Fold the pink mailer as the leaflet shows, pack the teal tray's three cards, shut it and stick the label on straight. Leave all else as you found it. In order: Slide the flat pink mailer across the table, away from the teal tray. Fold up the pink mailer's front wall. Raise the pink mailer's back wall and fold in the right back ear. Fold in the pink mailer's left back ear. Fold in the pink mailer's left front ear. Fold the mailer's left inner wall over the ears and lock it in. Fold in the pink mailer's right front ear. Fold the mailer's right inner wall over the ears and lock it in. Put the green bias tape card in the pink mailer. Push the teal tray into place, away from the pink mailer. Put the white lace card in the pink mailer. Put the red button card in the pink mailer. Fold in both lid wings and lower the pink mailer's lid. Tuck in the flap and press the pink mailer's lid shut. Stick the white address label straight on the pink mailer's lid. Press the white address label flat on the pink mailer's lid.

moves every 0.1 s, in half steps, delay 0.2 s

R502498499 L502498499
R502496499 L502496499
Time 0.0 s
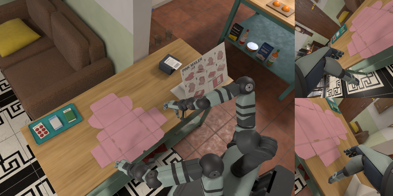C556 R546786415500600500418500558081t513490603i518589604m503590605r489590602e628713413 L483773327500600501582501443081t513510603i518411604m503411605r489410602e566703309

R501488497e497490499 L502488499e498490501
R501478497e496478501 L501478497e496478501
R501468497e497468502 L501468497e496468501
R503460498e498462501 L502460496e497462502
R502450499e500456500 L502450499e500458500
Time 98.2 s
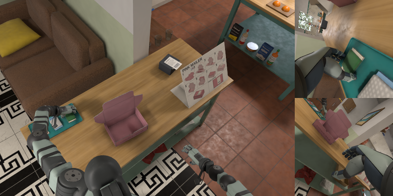C556 R562781345482594529449466579061t512502604i518576605m503576605r490576602e609708256 L385813424487596523415501448064t513499604i518422605m503422605r489421602e386733344

L501504498
L502508497
L502510497
L502510497
L502510497
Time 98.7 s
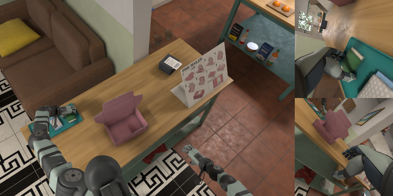C556 R562781345481594529449466579061t512502604i518576605m503576605r490576602e609708256 L385814424487596523415501448064t513499604i518422605m503422605r489421602e387733344

L499508497
L502498497
L501496498
hold
L499498497
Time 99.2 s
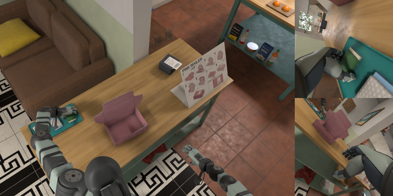C556 R562781344481594529449466579061t512502604i518576605m503576605r490576602e609708256 L386816424487596523415501448065t513499604i517422605m503422605r489421602e388735345

hold
hold
L500500496t500498500i500502500m500502500r500502500
L500502496498498499500t500496500i500503500m500501500
Lt500491501i500505501m500503500
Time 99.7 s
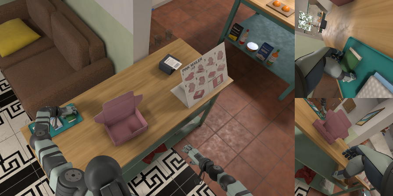C556 R562781345481594529449466579061t512502604i518576605m503576605r490576602e609708256 L385816424487596523415501448064t513499604i517422605m503422605r489421602e388734345

L499500497499500502500t500499500i501502500m500501500
Lt500502500
Li501502500
Lt500500499i500503500m500502500r500502500
Lt500495500i500506501m500505500r500505500
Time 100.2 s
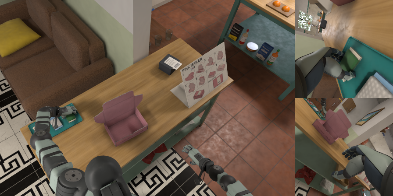C556 R562781345481594529449466579061t512502604i518576605m503576605r490576602e609708256 L385816424487597522415501447059t513495605i517423605m503424605r489423602e388735345

Lt500491500i500510500m500508500r500508500
Lt500495500i500512500m500510500r500510500
Lt499500500i500503500m500500499r500504500
Lt500495500i500498501m500500499r500501500
Lt500488499i500499500m500500499
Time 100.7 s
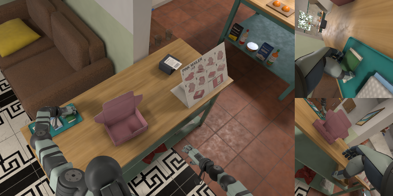C556 R562781344481594529449466579061t512502604i518576605m503576605r490576602e609708256 L385816424487597522415501447051t513493605i517429605m503430606r489431602e388735345

Lt500486499i500501500m500502500
Li500503500m500503500
Lt500488499i500506500m500507500
hold
Lt499488499
L501504498m500506499
hold
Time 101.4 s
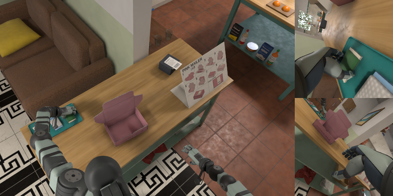C556 R562781344481594529449466579061t512502604i518576605m503576605r490576602e609708256 L385816424487597522415501447050t513491604i517428605m503429605r489430602e388735345

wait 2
L502480497
L503464495
L513468482502498497500
L529488461503498490500
L547516437505498487500
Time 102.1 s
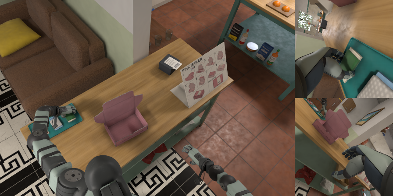C556 R562781345481594529449466579061t512502604i518576605m503576605r490576602e609708256 L385812424487597522415500447049t513491604i517428605m503429605r489430602e385732344

L563534421509498484500
L576528414509498484500
L582510415505498487500
L589490419500500491500t505487499i501504500
L591468428499500493500
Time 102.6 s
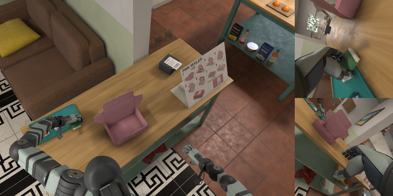C556 R562781344482594529449466579061t512502604i518576605m503576605r490576602e609708256 L398815409497596528417513446050t509491604i517429605m503428605r489429602e373726330

L591446432
L593436433
L593434437502502501500
L594438443
L596444460499502502500
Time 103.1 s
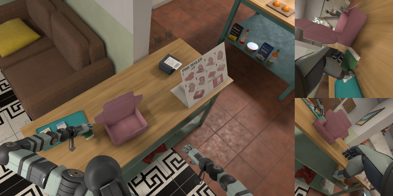C556 R562781345481594529449466579061t512502604i518576605m503576605r490576602e609708257 L422806390501596528418517445050t513491604i518428605m503429605r489430602e368715323

L596454481497502505500
L598466500496502507500
L599474519496502507500e540566564
L601482541495502509500e564582582
L602492555495502513500e591586595
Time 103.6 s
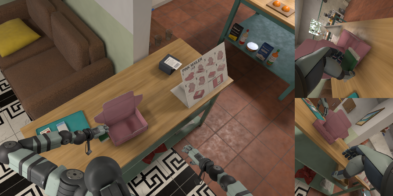C556 R562781344481594529449466579061t512502604i518576605m503576605r490576602e609708257 L447793382498596527417513446050t513491604i518428605m503429605r489430602e370718327

L604494568495502513500e614570599
L598498567495502513500e617546586
L562498542497502510500e582522553
L521500512
hold
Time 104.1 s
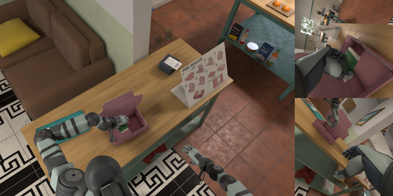C556 R562781345481594529449466579061t512502604i518576605m503576605r490576602e609708256 L474790397489597522416502447050t513491604i518428605m503429605r489430602e394736350

L497498494
hold
L500506500
L497534505
L494564506t499488499i499505500
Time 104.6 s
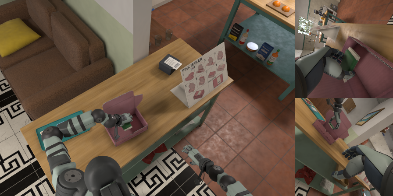C556 R562781344482594529449466579061t512502604i518576605m503576605r490576602e609708256 L477790398487597522415501447050t513491604i518428605m503429605r489430602e398737352

L492578507
L490578506e505534487
L494566503e507532488
L497550501e508524493
L500536500e507518495
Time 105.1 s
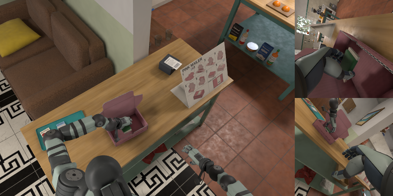C556 R562781344481594529449466579061t512502604i518576605m503576605r490576602e609708256 L476806401487597522415500447050t513491604i517428605m503429605r489430602e398743349

L498530499
L499518497
hold
hold
Lt500491499i500503500m501505499
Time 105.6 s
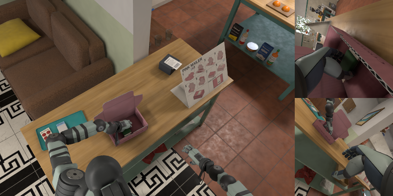C556 R562781344481594529449466579061t512502604i518576605m503576605r490576602e609708256 L475815401487597522415501447050t513491604i517428605m503429605r489430602e400747348

Lt500497500i500501500m500502500r500501500
Lt500501500i500499500m500499500r500499500
hold
Li500499500m500499500r500499500
L498500499t500501500i500498500m500499500r500498500
Lt500503500i500496500m500497500r500497500
Lt500508500i501491500m500493500r500493500
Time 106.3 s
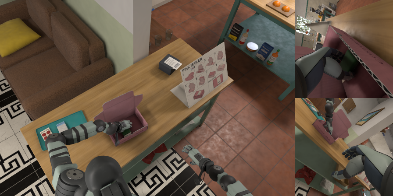C556 R562781344481594529449466579061t512502604i518576605m503576605r490576602e609708256 L475816401487597522415501447053t512493604i516428605m503428605r489429602e400747348

Lt500510500i501486499m500491500r500491500
Lt500509500i502487499m500492500r500491500
Li502489498
Li500499500
Li500504501
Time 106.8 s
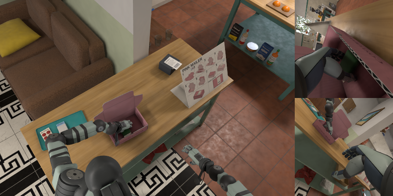C556 R562781345481594529449466579061t512502604i518576605m503576605r490576602e609708256 L475816401487597522415500447073t512503605i517415605m503419605r489419602e400747348

Li499506501
hold
hold
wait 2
L499496497
L499478497
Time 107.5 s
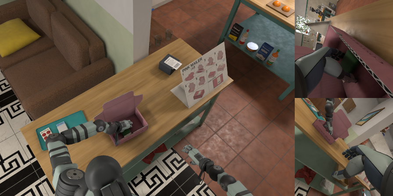C556 R562781345481594529449466579061t512502604i518576605m503576605r490576602e609708256 L475816401487597522415500447076t512505604i517417605m503417605r489416602e400747348

L499456497
L503428495
L503408486e493468512
L491408474498502499500e482466504
L468424463497502498500
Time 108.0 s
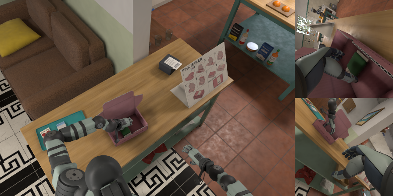C556 R562781345481594529449466579061t512502604i518576605m503576605r490576602e609708256 L476805400487597522415501447076t512505604i517417605m503417605r489416602e398743349

L434456447492504498500
L404482434490508497500
L387498432489510496500
L384504437487510495500
L383512450483510493500
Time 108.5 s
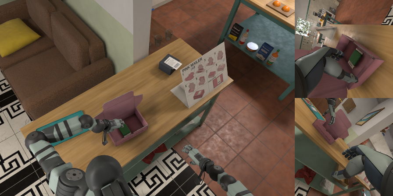C556 R562781345481594529449466579061t512502604i518576605m503576605r490576602e609708256 L461792387490598517413500451076t512505604i517417605m503417605r489416602e384731343

L381518463482512492500
L380526476482514492500
L379534487480516491500
L377540495478518490500
L381542499478516490500
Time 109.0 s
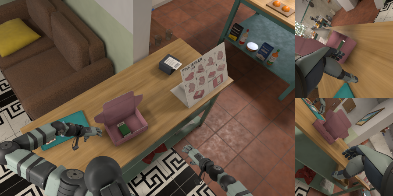C556 R562781344481594529449466579061t512502604i518576605m503576605r490576602e609708257 L429797377497600503408499461076t512505604i517417605m503417605r489416602e369713323

L406548504483512493500
L436552508489508496500
L465554513
L482552515
L484534521500498500500e518542521
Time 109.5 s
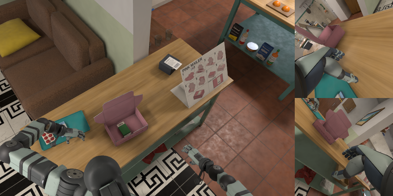C556 R562781345482594529449466579061t512502604i518576605m503576605r490576602e609708257 L405810378503599488404500472076t512505604i517417605m503417605r489416602e370717326

L477514524500494500500
L474502526500492500500
L474498529500494500500
L473498528500494500500
L473500528502494501500
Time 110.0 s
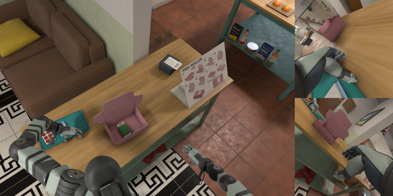C556 R562781344481594529449466579061t512502604i518576605m503576605r490576602e609708256 L399816385504599488405500469076t512505604i517417605m503417605r489416602e374726331

L474500529502492501500
L475498527500492500500
L473498528500494500500
L474498526499494502500e541508541
L484498516e526502524
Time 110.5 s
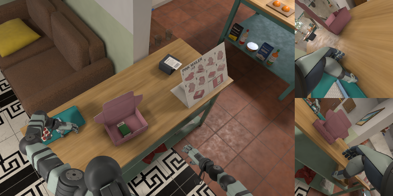C556 R562781345482594529449466579061t512502604i518576605m503576605r490576602e609708256 L392816393505599489407501463075t513505605i517417605m503417605r489416602e380731338

L494494503502498501500e501496503
L504474493505500503500e466474471
L507450488509500505500t500499500i500501500m500501500r500501500e442452449
L502436488512498507500t500496501i500504501e443450443
L495438497512494507500t500499500i500501500e461460455
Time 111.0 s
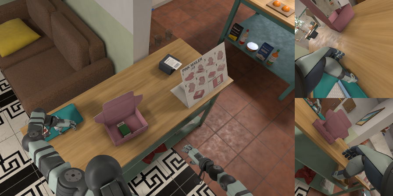C556 R562781345481594529449466579061t512502604i518576605m503576605r490576602e609708256 L389813396504599490408500461075t513505605i517417605m503417605r489416602e382730341

L469448519510486506500
L443456539510480506500
L430462548510476506500
L426462550510474506500
L426462550510472506500
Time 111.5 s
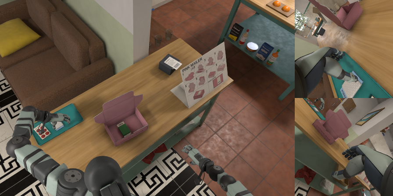C556 R562781345481594529449466579061t512502604i518576605m503576605r490576602e609708257 L381799401498600501413499451073t513503605i517418605m503418605r489417602e374721332

L431464546509474508500e533498544
L457476527506484506500
L485488510
hold
hold
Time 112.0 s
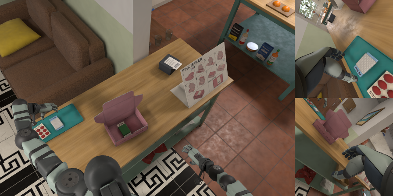C556 R562781345482594529449466579061t512502604i518576605m503576605r490576602e609708256 L365791412493600507425499434073t513504605i517418605m503418605r489417602e380720340

L502498497
hold
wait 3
L509538492t500502500i500498500m500498500r500498500
L516578488
L514588487
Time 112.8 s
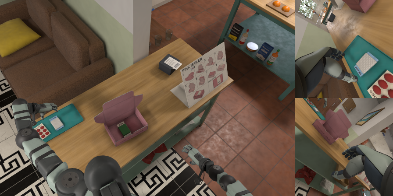C556 R562781345481594529449466579061t512502604i518576605m503576605r490576602e609708256 L365792412493599507425499434073t513504605i517418605m503418605r489417602e380721341

L512578491
L508564493
L505548496t500498500i500503500m501501500r500502500
L502528497502500501500t500495500i500506500m501505500r500505500
L502512497i500506500
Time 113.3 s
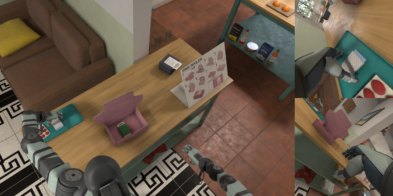C556 R562781345482594529449466579061t512502604i518576605m503576605r490576602e609708256 L368813410493600507424499434077t513506605i517416605m503416605r489415602e382731340

L501502498t500496500i500505500m500505500r500505500
Lt500496500m500504500r500504500
Li500504501m500501500
Lt500492501i500507501m500502500r500502500
Lt500492501m500502500r500506500
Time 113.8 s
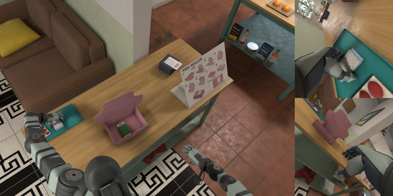C556 R562781344481594529449466579061t512502604i518576605m503576605r490576602e609708256 L368816410493599507424499435064t513499605i517422605m504422605r489422602e384734341

Lt500491500i500508500m500503500
Lt500493500i500507500r500505500
Lt500494499i500507500m500503500r500503500
Lt500493499i500508500m500504500r500502500
hold
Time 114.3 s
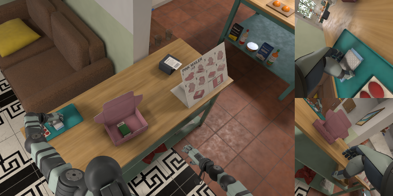C556 R562781345481594529449466579061t512502604i518576605m503576605r490576602e609708256 L368816410493599508424500435052t513491605i517427606m504425605r489427602e384734341

Lt500491499i500510499m500504499
hold
Lt500490499m500504500
hold
Lr500502500
